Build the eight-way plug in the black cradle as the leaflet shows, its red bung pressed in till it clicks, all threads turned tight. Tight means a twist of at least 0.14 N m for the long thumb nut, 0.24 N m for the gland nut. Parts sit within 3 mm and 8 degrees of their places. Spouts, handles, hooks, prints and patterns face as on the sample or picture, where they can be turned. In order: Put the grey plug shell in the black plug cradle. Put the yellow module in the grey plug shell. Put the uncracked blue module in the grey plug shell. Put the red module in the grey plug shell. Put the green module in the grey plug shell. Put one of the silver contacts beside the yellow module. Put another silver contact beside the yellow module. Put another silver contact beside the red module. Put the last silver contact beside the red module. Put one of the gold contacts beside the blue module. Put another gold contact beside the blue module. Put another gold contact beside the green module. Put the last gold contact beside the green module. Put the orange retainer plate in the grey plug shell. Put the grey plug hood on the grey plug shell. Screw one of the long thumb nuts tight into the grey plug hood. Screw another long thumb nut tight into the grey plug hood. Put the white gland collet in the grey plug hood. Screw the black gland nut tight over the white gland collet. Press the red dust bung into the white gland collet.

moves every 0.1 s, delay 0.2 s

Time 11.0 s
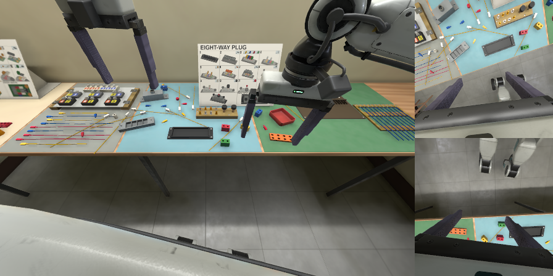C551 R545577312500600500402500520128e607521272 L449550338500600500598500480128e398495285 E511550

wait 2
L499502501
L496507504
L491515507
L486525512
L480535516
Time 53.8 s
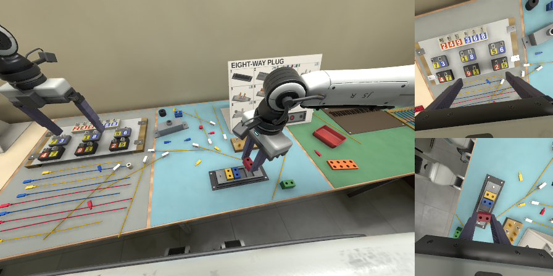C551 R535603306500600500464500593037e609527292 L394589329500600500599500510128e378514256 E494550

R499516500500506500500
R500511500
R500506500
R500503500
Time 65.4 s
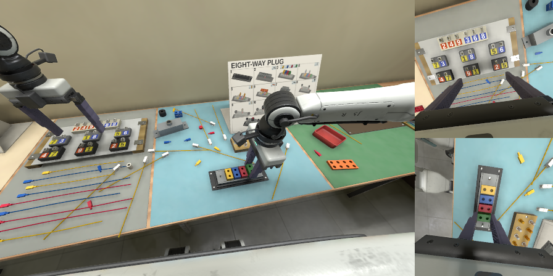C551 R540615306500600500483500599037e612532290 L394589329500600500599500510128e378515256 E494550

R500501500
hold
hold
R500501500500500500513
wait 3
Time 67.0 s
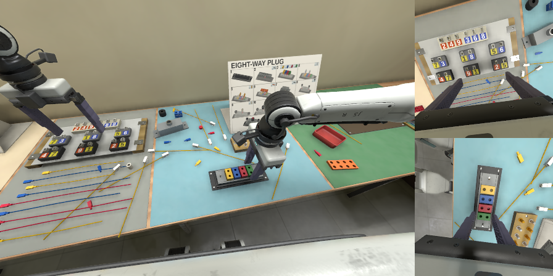C551 R540613306500600500485500599050e612531290 L394589329500600500599500510128e378515256 E494550

R498487510500519500500
R497490514500519500500e493492504
R497493517500519500500
R497496520500519500500
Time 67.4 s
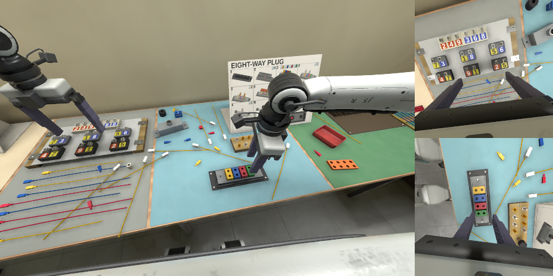C550 R539605309500600500510500600050e611528290 L394589329500600500599500510128e378515256 E494550

R497498522500519500500
R496499522500519500500
R496499522500519500500
R496499523500519500500
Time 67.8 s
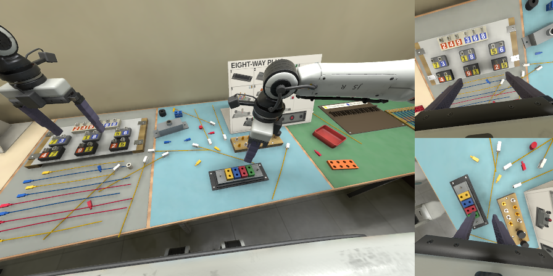C550 R538603318500600500538500593050e608527292 L394589329500600500599500510128e378515256 E494550

R496498523501519500500
R496498523501518500500
R496499523501518500500
R496500522500519500500
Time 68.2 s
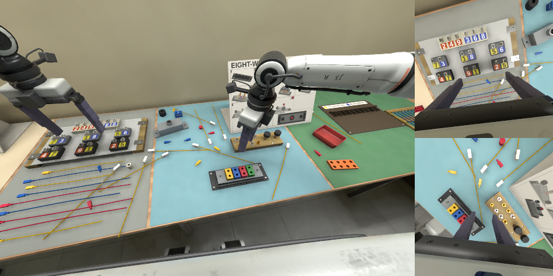C551 R536603327500600499563500578050e603527296 L394589329500600500599500510128e378514256 E494550

R496500521500519500500
R497502519501519500500
R497506516501519500500e490499505
R498510513501519500500
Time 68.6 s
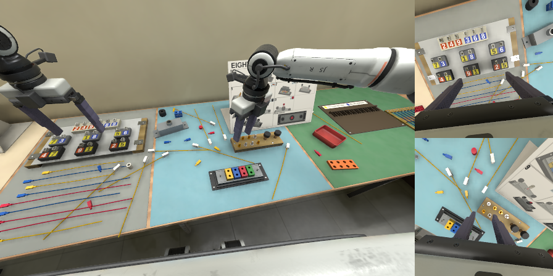C551 R534602337500600499582500557050e598527299 L394589329500600500599500510128e378514256 E494550

R498512510501519500500
R499515506500516500500
R499514503500512500500
R500510501500507500500
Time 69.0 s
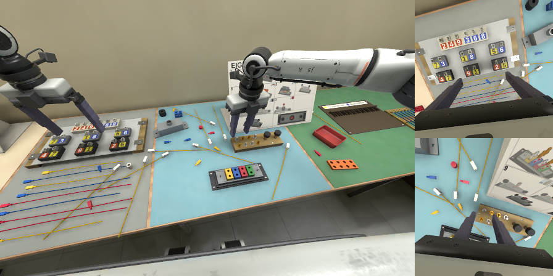C550 R533606343500600500595500530050e594528301 L394589329500600500599500510128e378514256 E494550

R500506500
hold
hold
hold
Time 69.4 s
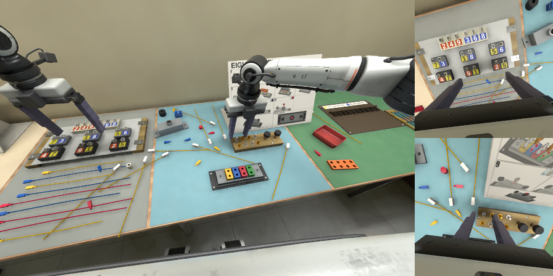C551 R533611344500600499598500519050e593530301 L394589329500600500599500510128e378515256 E494550

R501500500500501500466
hold
R500500500500500500500
hold
hold
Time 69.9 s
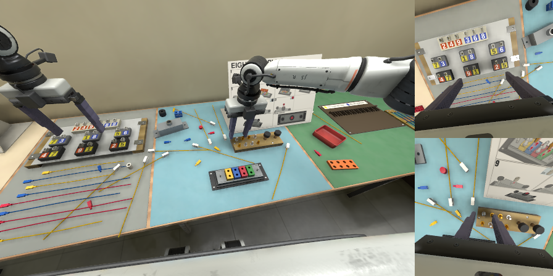C551 R533611344500600500598500518039e594530301 L394589329500600500599500510128e378515256 E494550

hold
R500501500
R500503500
R500508500
R499513501
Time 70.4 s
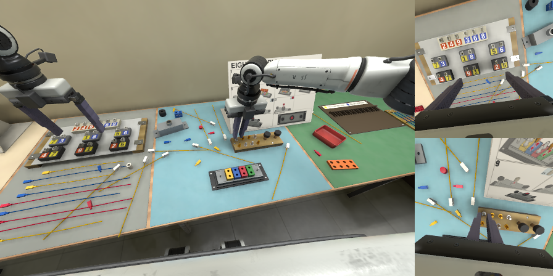C551 R533611344500600500598500518016e594530301 L394589329500600500599500510128e378515256 E494550

R499513500
R500509500
R500504500
hold
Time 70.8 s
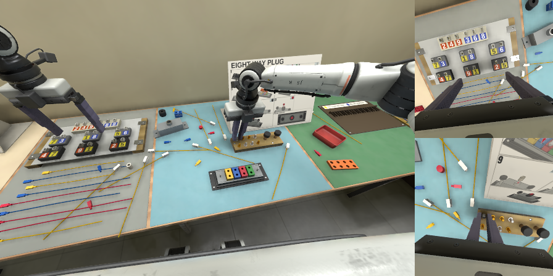C551 R533616344500600499598500518016e593532302 L394589329500600500599500510128e378515256 E494550

hold
R500500500500500500484
hold
hold
hold
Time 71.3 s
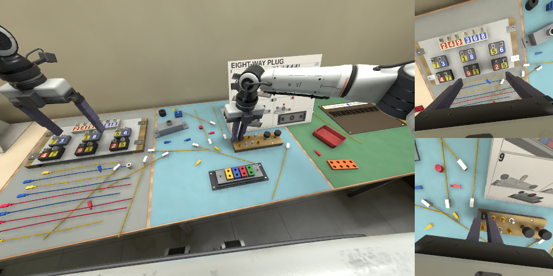C551 R533617344500600500598500518016e593533302 L394589329500600500599500510128e378515256 E494550

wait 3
R500499500
R500496500
R500489500
R500481499
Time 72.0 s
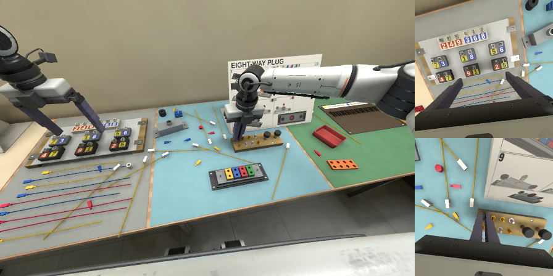C551 R533617344500600500598500518007e593533302 L394589329500600500599500510128e378515256 E494550

R499473497
R497468491
R494470479
R490478465
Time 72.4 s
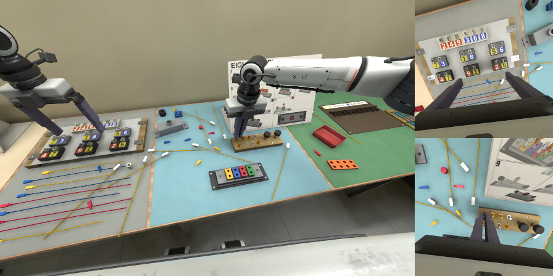C551 R533609343500600500598500518007e594529301 L394589329500600500599500510128e378515256 E494550

R488487455e507486494
R486495449e504490496
R485500446e502495498
R485503447e499496500
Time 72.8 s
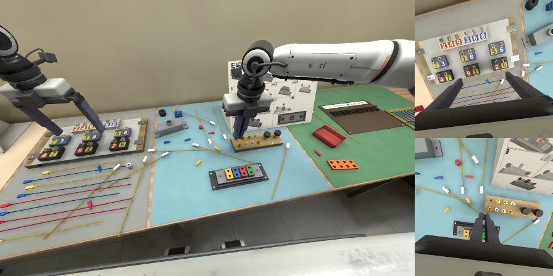C551 R529599330500600500598500518007e597523299 L394589329500600500599500510128e378515256 E494550

R487509454
R489515463499501500500
R493518476
R497517488
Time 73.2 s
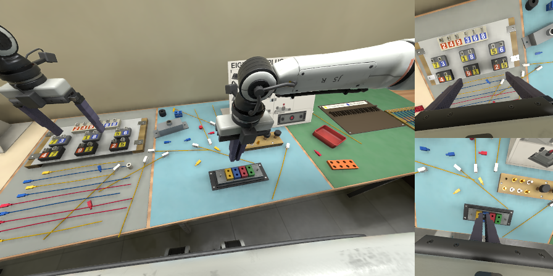C550 R523600308500600501598500518007e597521299 L394589329500600500599500510128e378515256 E494550

R499512496
R500506500
R500503500
hold
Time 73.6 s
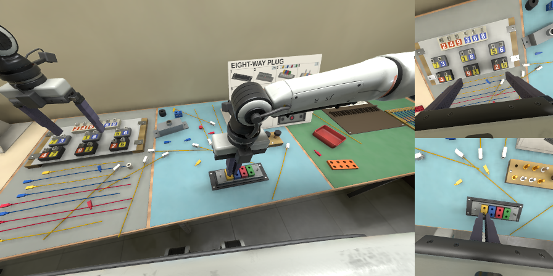C551 R521607301500600500598500517007e594524300 L394589329500600500599500510128e378515256 E494550

hold
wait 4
R499501501
R499503501
R500507500
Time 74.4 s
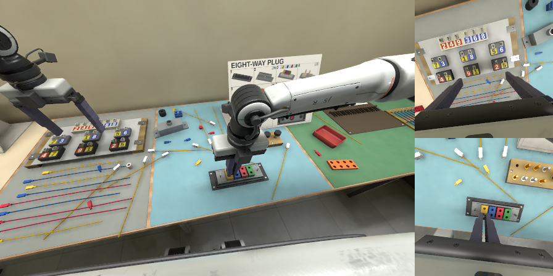C551 R521608301500600500598500517007e595525300 L394589329500600500599500510128e378515256 E494550

R500510500
R500513500
R500516500
R500515500
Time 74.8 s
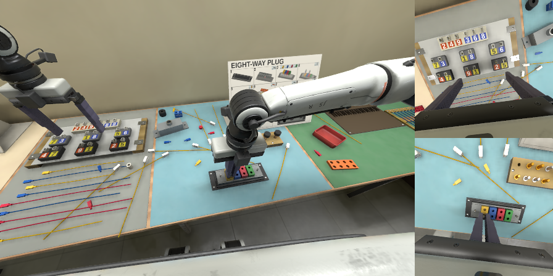C550 R521611301500600500598500517007e594526301 L394589329500600500599500510128e378515256 E494550

R500512500
R500509500
R501505500
R501502500
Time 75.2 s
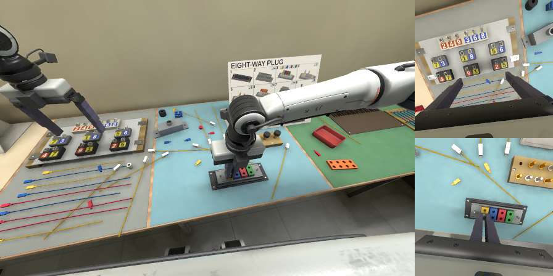C550 R521613301500600500598500518007e594528302 L394589329500600500599500510128e378515256 E494550

R500501500
hold
R500501500
hold
hold
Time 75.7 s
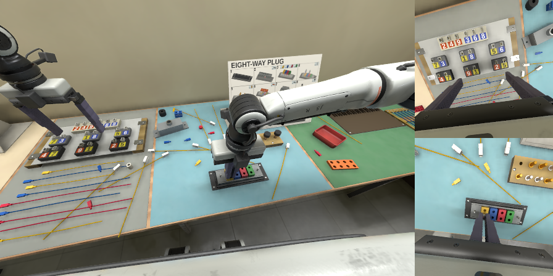C550 R521613301500600500598500518007e594528301 L394589329500600500599500510128e378515256 E494550

R500501500500500500510
R500501500500500500508
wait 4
R500499500
R500498500
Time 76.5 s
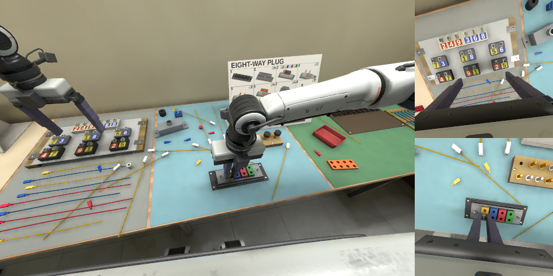C551 R521613301500600500598500518015e594528301 L394589329500600500599500510128e378515256 E494550

R501493501
R501486501
R504480506
R508476514
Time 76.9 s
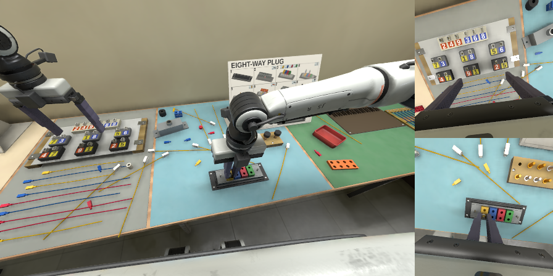C551 R521611301500600500598500517015e594527301 L394589329500600500599500510128e378515256 E494550

R514479526
R521488537e515495491
R525497544
R527503547
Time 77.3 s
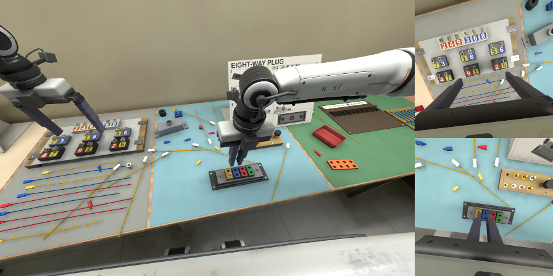C550 R526602309500600500598500518015e598523298 L394589329500600500599500510128e378515256 E494550

R526509545
R524516541
R518522532
R511526521
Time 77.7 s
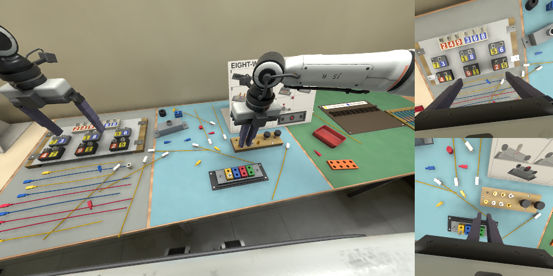C551 R537604329500600499598500518015e603525296 L394589329500600500599500510128e378515256 E494550

R505525510
R502519504501499500500
R501511501
R500505500
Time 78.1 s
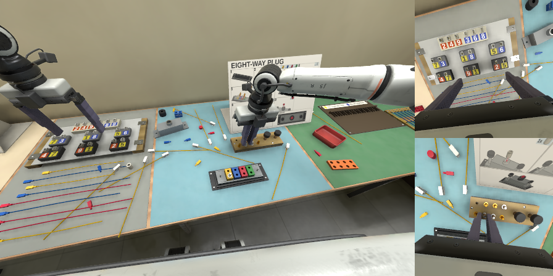C551 R541615337500600499598500518015e603531297 L394589329500600500599500510128e378515256 E494550

hold
hold
R500500500500500500485
hold
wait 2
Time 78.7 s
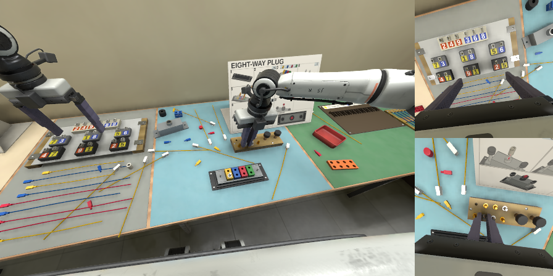C551 R541617337500600500598500518015e603532297 L394589329500600500599500510128e378515256 E494550

hold
R500499500
R500497500
R500490500
R499482499
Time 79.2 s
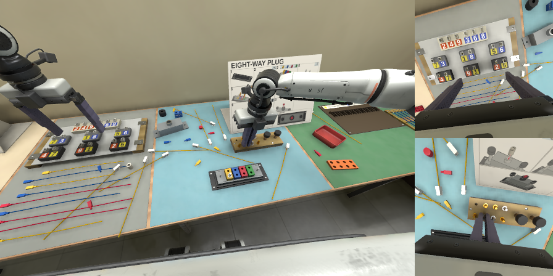C551 R541617337500600500598500518007e603532297 L394589329500600500599500510128e378515256 E494550

R498474497e501486498
R495468493e501482497
R489469483
R482473473
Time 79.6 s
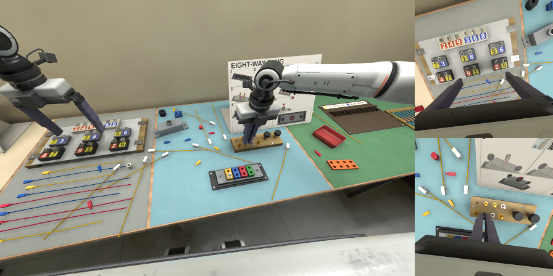C551 R541609336500600500598500518007e603529296 L394589329500600500599500510128e378515256 E494550

R475481464
R471490458
R470498456
R471504459
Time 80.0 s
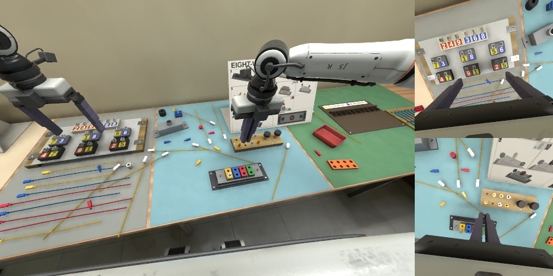C550 R534597326500600500598500518007e602522296 L394588329500600500599500510128e378514256 E494550

R478513468
R486522478
R493522489e492507505
R497517496
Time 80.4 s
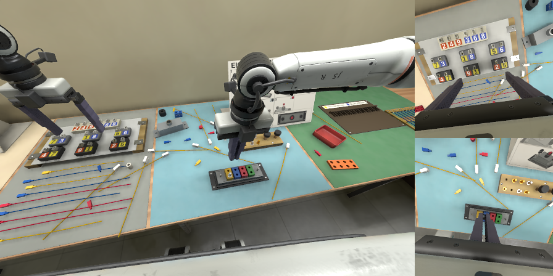C550 R522599308501600500598499518007e596521299 L394588329500600500599500510128e378514256 E494550

R499511499
R500506500
R500503501
hold
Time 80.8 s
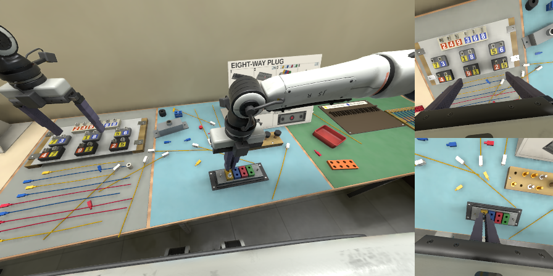C551 R520607305500600500598500518007e593524301 L394589329500600500599500510128e378514256 E494550

hold
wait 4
R500501500
R500503500
R500506500
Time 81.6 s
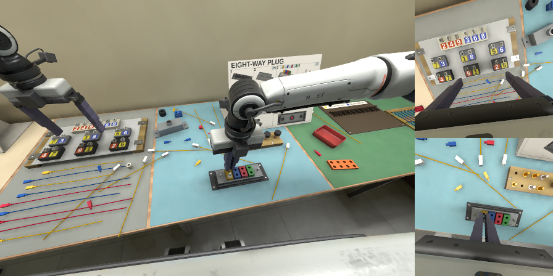C551 R520608305500600500598500518007e593525301 L394589329500600500599500510128e378515256 E494550

R500509500
R500512500
R500516500
R500518500500501500500
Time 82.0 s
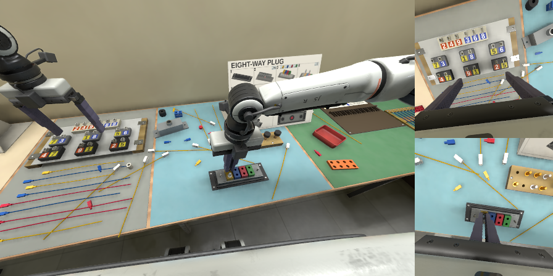C550 R520610306500600500598500518007e593526301 L394589329500600500599500510128e378515256 E494550

R500516500
R500509500500500500500
R500506500
R500503500
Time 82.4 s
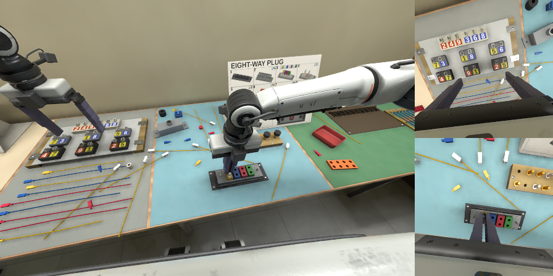C550 R520613306500600500598500518007e593528302 L394589329500600500599500510128e378515256 E494550

R500501500
hold
hold
R500501500500500500510
R500501500500500500508
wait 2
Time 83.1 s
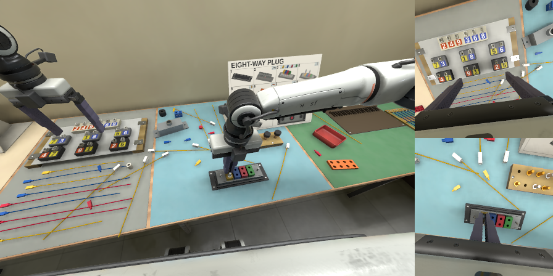C550 R520612306500600500598500518007e593527301 L394589329500600500599500510128e378514256 E494550

hold
hold
R500499500
R500498500
R501493501
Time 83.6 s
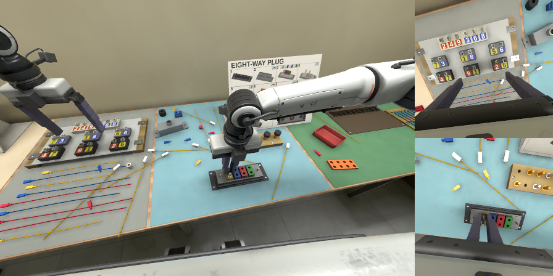C550 R520613305500600500598500518015e593528301 L394589329500600500599500510128e378514256 E494550

R501485501
R505479506
R512475514
R521479523
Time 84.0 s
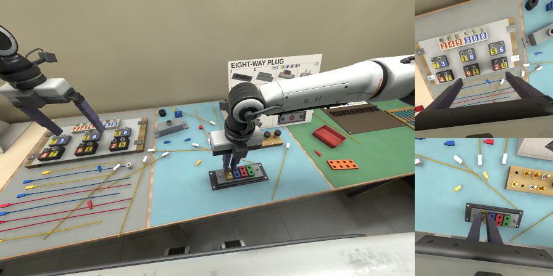C551 R520608306500600500598500518015e593526301 L394589329500600500599500510128e378515256 E494550

R529489533e521496488
R534499539e519501489
R536504541e517504490
R535509540
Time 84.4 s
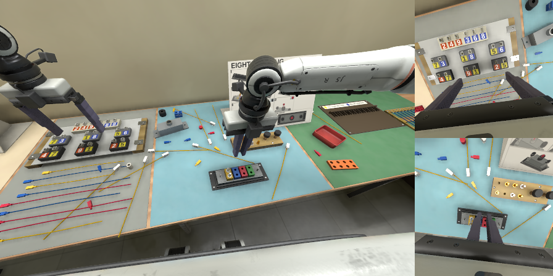C550 R531601318500600500598500518015e601523297 L394589329500600500599500510128e378515256 E494550

R532515537
R525521529
R517526519
R509525510
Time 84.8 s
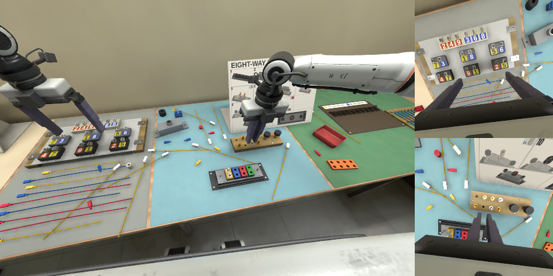C551 R545606334500600499598500518015e606526293 L394589329500600500599500510128e378514256 E494550

R503519503
R500512501
R500506500
hold
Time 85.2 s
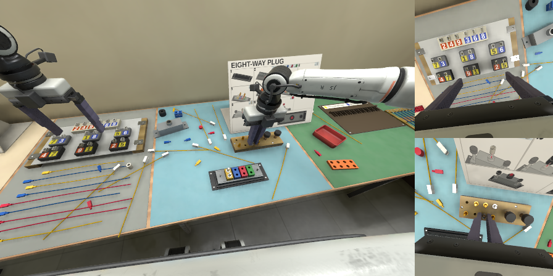C551 R548615338500600500598500518015e607531294 L394589329500600500599500510128e378514256 E494550

hold
R499500500500500500485
hold
R500500500
hold
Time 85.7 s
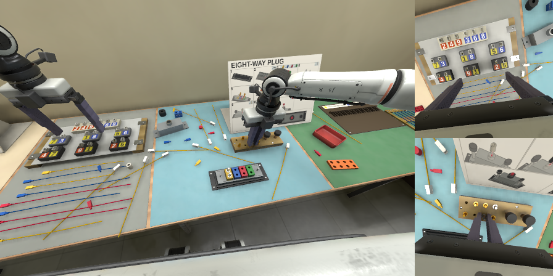C550 R548616338500600500598500518015e607532294 L394589329500600500599500510128e378514256 E494550

hold
hold
hold
R500498500
R500495500
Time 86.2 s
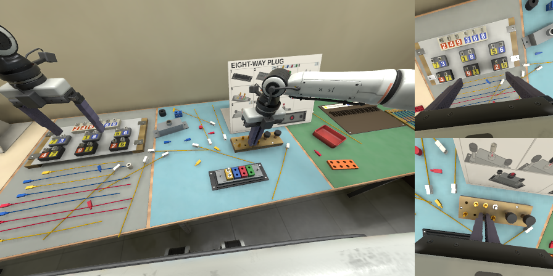C551 R548616338500600500598500518007e607532294 L394589329500600500599500510128e378514256 E494550

R500486500
R500477499
R498469495
R495466488
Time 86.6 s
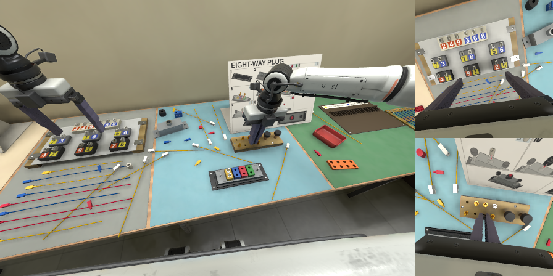C551 R548612338500600500598500518007e607530294 L394589329500600500599500510128e378514256 E494550

R488473474
R483483460e503486495
R480492452
R479498450
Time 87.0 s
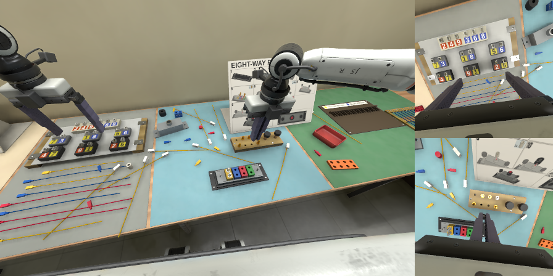C551 R545600330500600501598500518007e609525292 L394589329500600500599500510128e378514256 E494550

R480506452
R482512458
R488517471
R494519485
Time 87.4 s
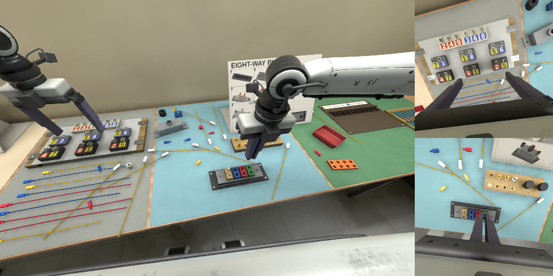C550 R536600309501600501598499518007e609522291 L394589329500600500599500510128e378515256 E494550

R498515494
R499509499
R500504500
hold
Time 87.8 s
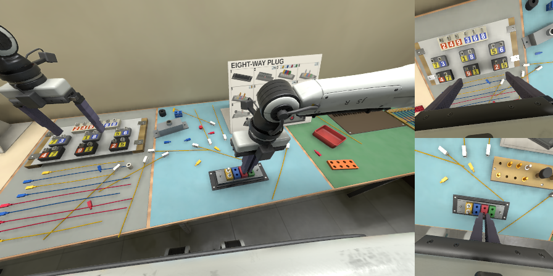C551 R534607303500600500598500518007e607525293 L394589329500600500599500510128e378515256 E494550

hold
R500500500
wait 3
R500501501
hold
R500502500
R500506500
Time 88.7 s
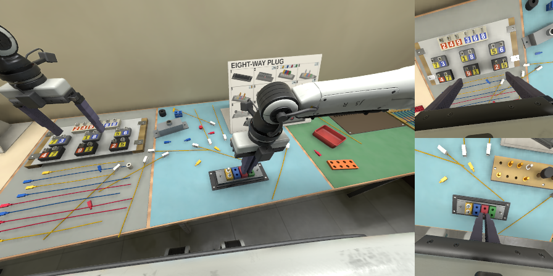C550 R534608303500600500598500518007e607526293 L394589329500600500599500510128e378515256 E494550

R500510500
R500513500
R500515500
R500516500
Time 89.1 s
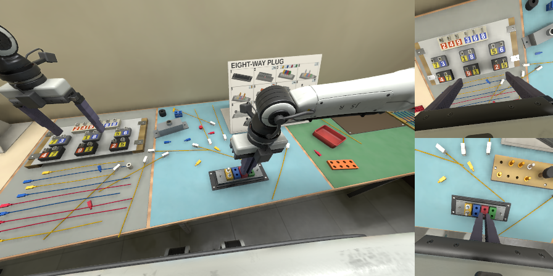C550 R534610303500600500598500518007e606527294 L394589329500600500599500510128e378515256 E494550

R500514500
R500509500e499501501
R500505500
R500503500
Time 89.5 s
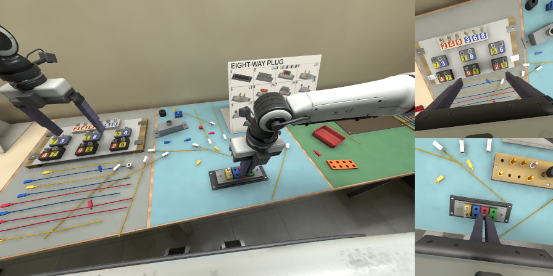C550 R534613304500600501598499518007e606529295 L394589329500600500599500510128e378515257 E494550

R500501500
hold
hold
R500501500500500500510
R500501500500500500508
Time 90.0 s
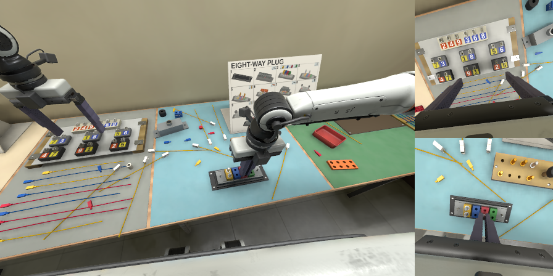C550 R534613303500600500598500518007e606528294 L394589329500600500599500510128e378515256 E494550

hold
hold
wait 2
R500499500
R500497500
